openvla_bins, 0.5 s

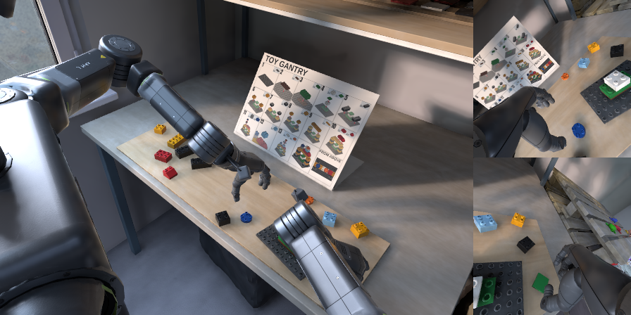R 217 261 728, 1 77 64, 100 -1 0, 26, tips 16 18 106, 16 75 107, 6 44 74, -10 40 66, -22 39 60. L 36 86 876, 1 77 64, -81 38 -45, 71, tips 15 -4 124, 24 -90 125, 7 -90 125, -10 -40 64, -22 -39 59. Base. Camera 705, 0 -78 -63

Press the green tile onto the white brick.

121 133 132 127 130 128 70 128 128 128 128 128 128 128 128 128 128 128 128 128 128 128 117 120 139 128 128 128 187 128 128 128 128 128 128 128 128 128 128 128 129 128 128 128 128 128 128
